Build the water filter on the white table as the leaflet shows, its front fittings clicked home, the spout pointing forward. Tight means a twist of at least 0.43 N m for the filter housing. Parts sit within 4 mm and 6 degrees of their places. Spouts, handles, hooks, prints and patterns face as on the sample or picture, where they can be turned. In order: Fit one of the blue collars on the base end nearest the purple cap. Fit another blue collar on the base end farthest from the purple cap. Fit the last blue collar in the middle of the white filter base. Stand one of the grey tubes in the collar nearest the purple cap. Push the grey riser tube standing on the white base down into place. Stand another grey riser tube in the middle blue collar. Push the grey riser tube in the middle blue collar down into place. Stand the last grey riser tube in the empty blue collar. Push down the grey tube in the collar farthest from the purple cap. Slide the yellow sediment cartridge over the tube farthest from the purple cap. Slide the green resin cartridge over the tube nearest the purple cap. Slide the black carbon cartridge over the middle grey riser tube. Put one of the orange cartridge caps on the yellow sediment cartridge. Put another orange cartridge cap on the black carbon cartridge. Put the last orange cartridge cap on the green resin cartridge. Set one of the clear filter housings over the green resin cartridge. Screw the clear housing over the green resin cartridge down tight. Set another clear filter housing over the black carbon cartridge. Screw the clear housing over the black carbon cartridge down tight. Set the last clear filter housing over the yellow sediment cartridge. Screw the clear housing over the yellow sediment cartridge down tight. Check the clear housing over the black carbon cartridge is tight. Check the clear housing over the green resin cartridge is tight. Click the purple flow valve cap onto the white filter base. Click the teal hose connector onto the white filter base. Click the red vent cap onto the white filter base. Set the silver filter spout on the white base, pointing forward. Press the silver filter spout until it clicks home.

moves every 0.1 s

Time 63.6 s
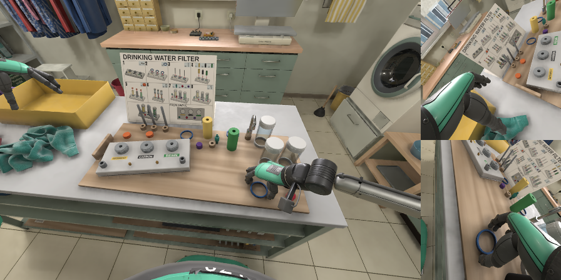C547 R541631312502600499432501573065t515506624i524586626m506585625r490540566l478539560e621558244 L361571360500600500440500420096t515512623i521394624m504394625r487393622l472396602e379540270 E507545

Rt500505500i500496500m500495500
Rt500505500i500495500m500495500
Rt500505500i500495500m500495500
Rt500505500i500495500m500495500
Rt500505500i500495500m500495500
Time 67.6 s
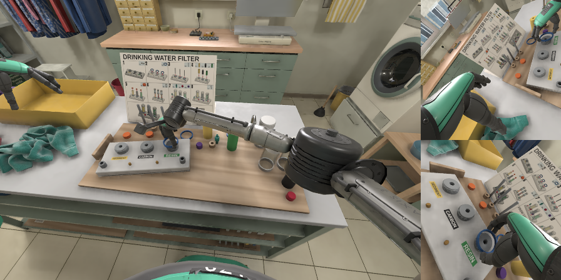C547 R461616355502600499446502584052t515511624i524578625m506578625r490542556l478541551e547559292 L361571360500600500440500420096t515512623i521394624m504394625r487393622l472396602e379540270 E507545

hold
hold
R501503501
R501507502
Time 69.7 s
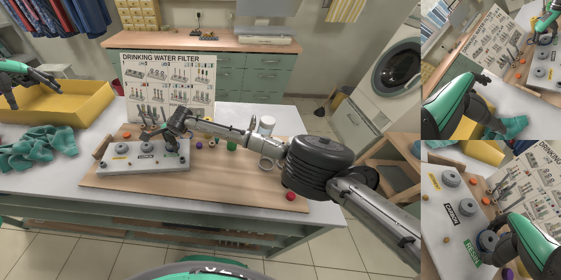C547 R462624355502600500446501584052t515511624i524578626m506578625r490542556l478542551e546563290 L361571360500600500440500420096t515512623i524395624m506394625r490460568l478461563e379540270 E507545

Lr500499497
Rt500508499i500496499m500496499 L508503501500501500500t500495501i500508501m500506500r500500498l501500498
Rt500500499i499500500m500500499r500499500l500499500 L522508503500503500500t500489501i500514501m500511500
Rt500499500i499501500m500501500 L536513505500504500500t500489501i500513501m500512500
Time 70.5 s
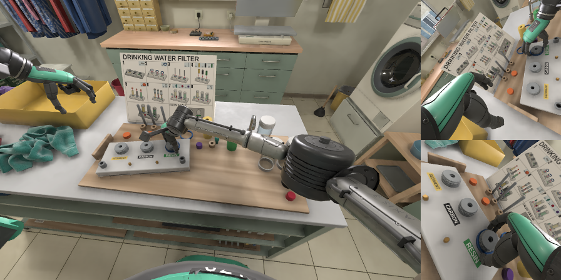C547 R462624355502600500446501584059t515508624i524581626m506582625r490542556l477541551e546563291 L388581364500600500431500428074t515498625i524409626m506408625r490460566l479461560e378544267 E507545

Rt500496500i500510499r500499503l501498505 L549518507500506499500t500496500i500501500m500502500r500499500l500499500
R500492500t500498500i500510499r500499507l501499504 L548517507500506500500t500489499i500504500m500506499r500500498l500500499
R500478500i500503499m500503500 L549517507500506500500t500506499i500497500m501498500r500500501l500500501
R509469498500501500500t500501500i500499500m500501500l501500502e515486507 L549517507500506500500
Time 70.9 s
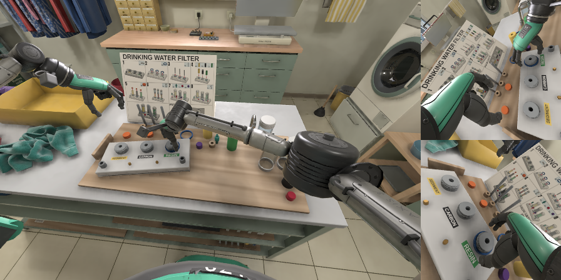C547 R462618355501600500446501584070t515505624i524591625m506588625r490540563l478540555e547561291 L409588368500600499424499435064t515491624i523412626m506412625r490460565l479461559e381548271 E507545

R526468496i500497500r500500502l500500502 L549518507500506499500t500508500l500500501
R540472493500501500500r500500502 L550518508500506499500m500499500
R547475492500502500500r500500502l500500502 L550518508501506500500
R550477491 L549518507501506500500
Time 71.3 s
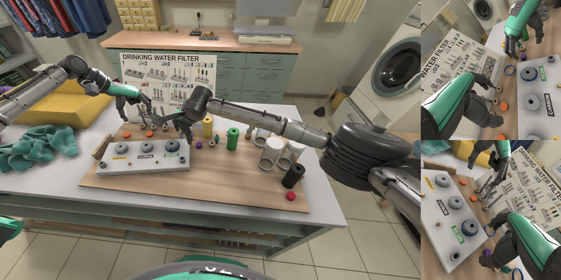C547 R479606352501600500448500585068t515505624i524589625m506589625r490540565l478540558e564557292 L431597371500600499419500442072t515497624i523410626m507410625r490459566l479461560e387554278 E507545

R551478491499502500500r500500501e549491491 L547519507500506500500e519511518
R551479491l501500501e547490488 L547520507500506500500e522511519
R551480491499502500500e545490485 L547522507501507500500e524512519
R552480490 L546525507501506500500
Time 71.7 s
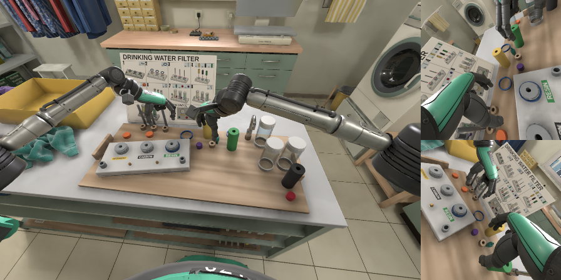C547 R500597348501600500450500587068t515505624i524589625m506589625r490540566l479540559e585554287 L451607374500600499413499450072t515497624i523410626m507410625r490459566l479461560e397560287 E507545

R552480490500502499500l500499501 L545525507500506500500
R552481491500502499500 L541527506500506500500
R552481491499502500500 L535529506501505499500
R552481491499502500500 L525529504501504499500
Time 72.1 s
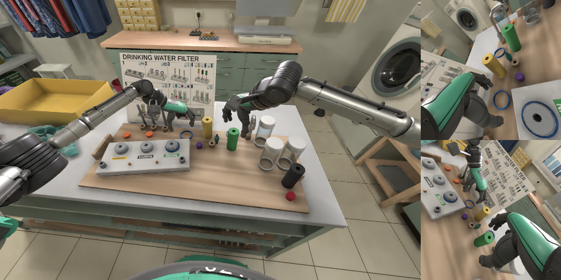C547 R522589344501600500453500588068t515505624i524589625m506589625r490540566l478539560e602550277 L468619377500600499409500458072t515497624i523410626m507410625r490459566l479461560e410565294 E507545

R552481490e533486469 L514524502500504500500
R552482490500501500500e531485467 L506516501
R552482491500502500500 L502507500
R551482491
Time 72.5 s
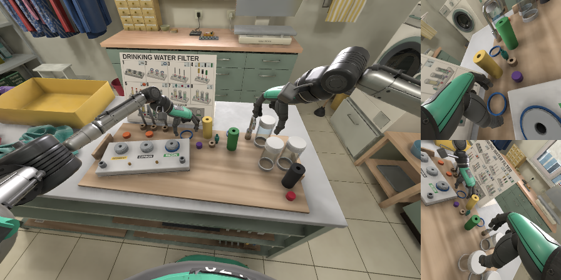C547 R545580340500600500455500589068t515505624i524589625m506589625r490540566l478539560e615545262 L471625378500600499408499460072t515497624i523410626m507410625r490459566l479461560e415568295 E507545

R551481491500502500500
R552483491
R552484490499502499500
R552485491499502499500
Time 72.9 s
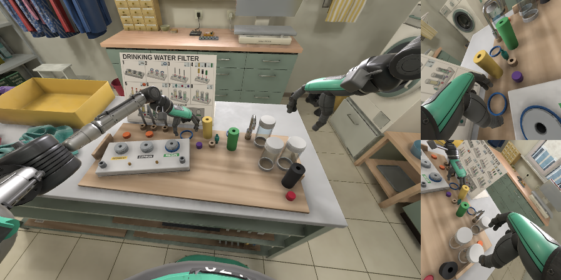C547 R567573336501600500458500591068t515505624i524589625m506589625r490540566l478539560e623540247 L470625378500600499408500460072t515497624i523410626m507410625r490459566l479461560e415568295 E507545

R552485491500502500500
R551487491500502500500
R548490491500502500500
R540496493
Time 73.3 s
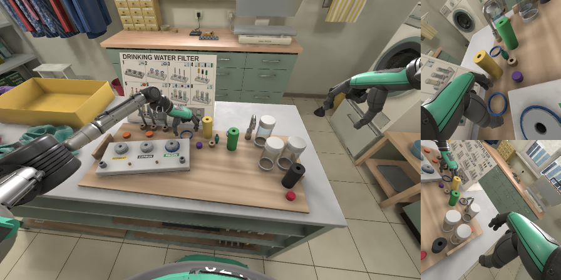C547 R589568332500600501460499592068t515505624i524589625m506589625r490540566l478539560e627537234 L470625378500600499408500460072t515497624i523410626m507410625r490459566l479461560e415568295 E507545

R529502495500501500500
R517505498
R506503499499501499500
hold
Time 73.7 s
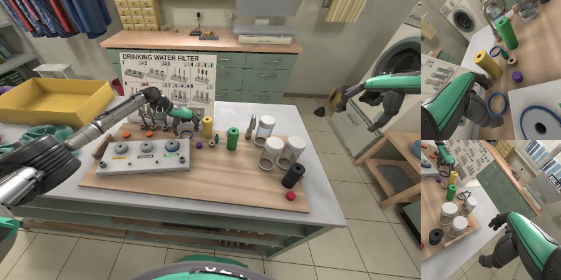C547 R595570331500600500461500592068t515505624i524589625m506589625r490540566l478539560e627536230 L470625378500600499408499460072t515497624i523410626m507410625r490459566l479461560e415568295 E507545

R499499500500500500500
hold
hold
L500505501501500500500
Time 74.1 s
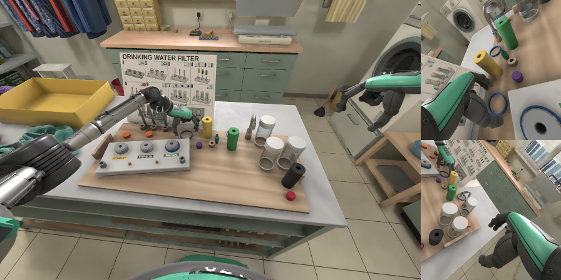C547 R595569331500600500461500592068t515505624i524589625m506589625r490540566l478539560e627536230 L470625378500600499408500460072t515497624i523410626m507410625r490459566l479461560e415568295 E507545

R500500500 L499511502
L499514502
L500513501
L500508500
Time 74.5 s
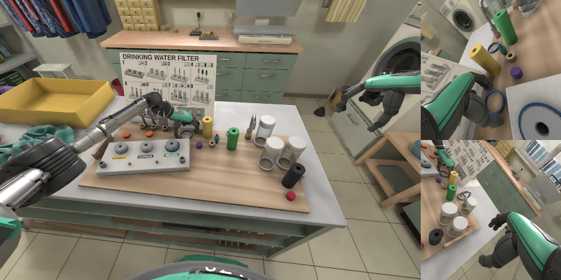C547 R595570331500600500461500592068t515505624i524589625m506589625r490540566l478539560e627536230 L470630378500600500408500460072t515497624i523410626m507411625r490459566l479461560e417570295 E507545

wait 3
Lt500497500i500501500m500503501
Lt500495500i500504500m500505501
Lm500505500
Lt500495500i500504500m500505500
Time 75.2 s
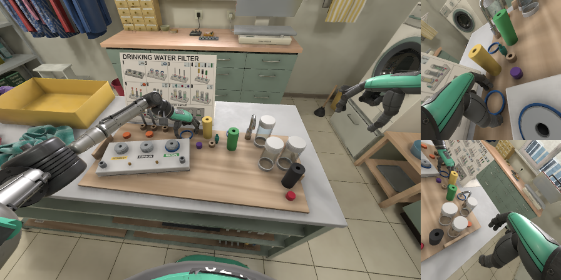C547 R595570331500600500461500592068t515505624i524589625m506589625r490540566l478539560e627536230 L470630379500600500408500460067t515494624i523413626m506412625r490459566l479461560e417570295 E507545

Lt500495500i500504500m500505500
Lt500495500m500505500
Lt500495500i500504500m500505500
Lt500495500i500504500m500505500
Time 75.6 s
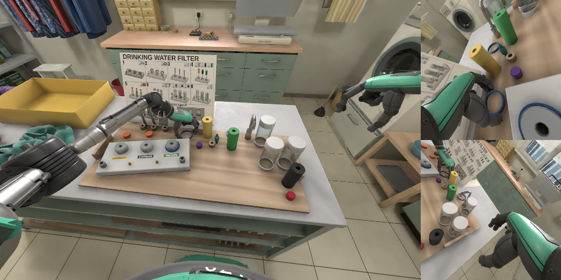C547 R595570331500600500461500592068t515505624i524589625m506589625r490540566l478539560e627536230 L470630379500600500408500460061t515492624i523416626m506417625r490459566l479461560e417570295 E507545

Lt500495500m500505500
Lt500494500i500505500m500505500
Lm500505500
Lt500499500i500504500m500499500
Li500505500m500499500
Li500505500
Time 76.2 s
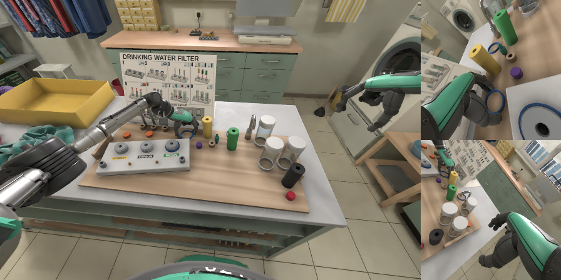C547 R595570331500600500461500592068t515505624i524589625m506589625r490540566l478539560e627536230 L470630379500600500408500460056t515491624i524421626m506420625r490459566l479461560e417570295 E507545

hold
Lt500495500i500502500m500502500
Lt501489499i500504499m500504499r500500498l500500498
Lt501484499i500507499m500507499r500500497
L499501499t501484499l501500497
L500493500t501484499i499508499m500508499r500500497
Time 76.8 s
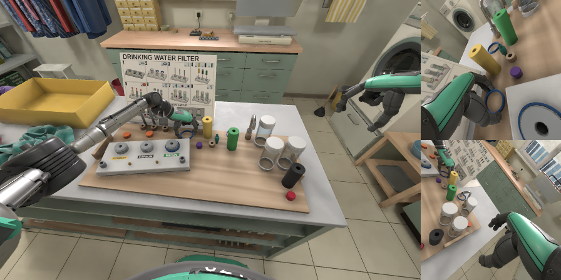C547 R595570331500600500461500592068t515505624i524589625m506589625r490540566l478539560e627536230 L470630378500600500408500460052t515488624i524421625m507421625r490459563l479461557e417570295 E507545

L500483500i499509499r500500497l501499497
L500477500
L500479499r500500497l500500498
L500487499t501484498i499508499l500500498
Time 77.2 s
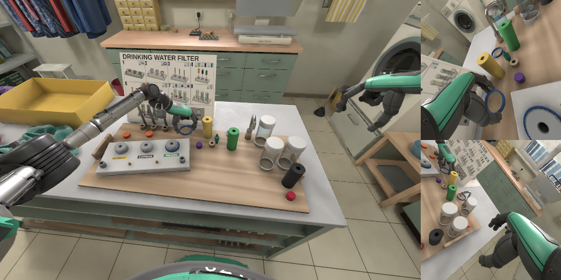C547 R595569331500600500461500592068t515505624i524589625m506589625r490540566l478539560e627536230 L470621378500600500408500460052t515489624i524422625m507421625r491460560l479460554e414567295 E507545

L500495500r500499497l500500498
hold
Lr499499498l500499498
L498498499
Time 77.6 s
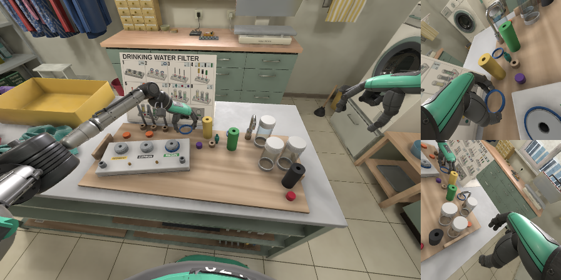C547 R595570331500600500461500592068t515505624i524589625m506589625r490540566l478539560e627536230 L470621378500600500408500460052t515488624i524422625m507421625r490459557l479459552e414567295 E507545

L488491494500496500500e483494493
L475484489500491500500r500499499l500499499
L462483484500487500500
L454486480500485500500
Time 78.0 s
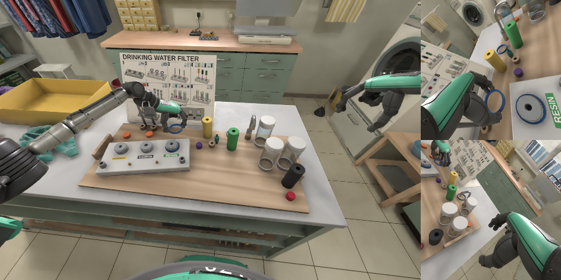C547 R595570331500600500461500592068t515505624i524589625m506589625r490540566l478539560e627536230 L458615373500600500415500447052t515488624i524422625m507421625r490458556l478458551e402564289 E507545

L451489478500485500500
L451491479499485500500
L452493479499485500500
L452493479499485500500
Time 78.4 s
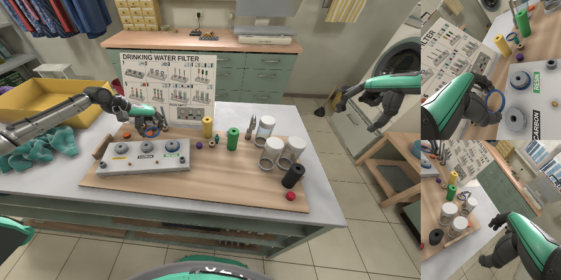C547 R595570331500600500461500592068t515505624i524589625m506589625r490540566l478539560e627536230 L437611364499600500430500429052t515488624i524422625m507421625r490458556l478458551e386558274 E507545

L451495479499485500500
L451497479500485500500
L453501480500485500500
L459505482499487500500
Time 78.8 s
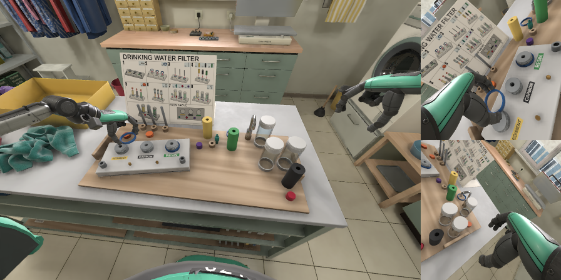C547 R595570331500600500461500592068t515505624i524589625m506589625r490540566l478539560e627536230 L416610355499600501448500415052t515488624i524422625m507421625r490458556l478458551e376545259 E507545

L471510487499490500500
L482513493500493500500
L492510497500496500500
hold
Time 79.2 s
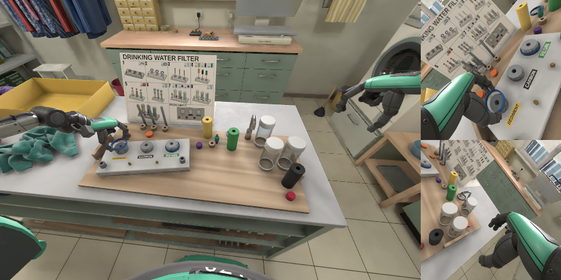C547 R595570331500600500461500592068t515505624i524589625m506589625r490540566l478539560e627536230 L409614352500600500456500410052t515488624i524422625m507421625r490458556l478458551e374540255 E507545

L500500499
hold
L500500500
L499504500
L499508500
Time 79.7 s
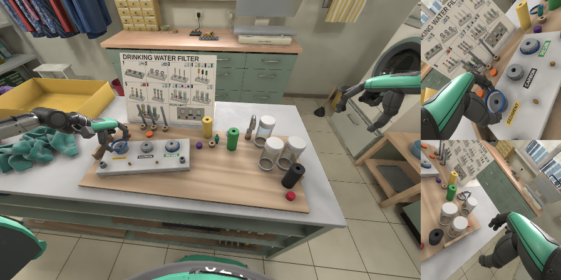C547 R595570331500600500461500592068t515505624i524589625m506589625r490540566l478539560e627536230 L409616352499600500456500410052t515488624i524422625m507421625r490458556l478458551e374540255 E507545

L500510500
L500510500
L500511500
L500511500
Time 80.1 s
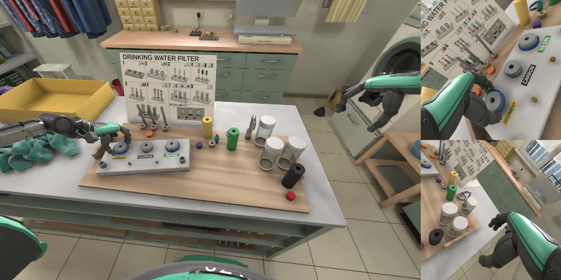C547 R595570331500600500461500592068t515505624i524589625m506589625r490540566l478539560e627536230 L409620352499600500455500410052t515488624i524422625m507421625r490458556l478458551e374542256 E507545

L500508500
hold
hold
Lt502484498i498508499m500508498r500499500
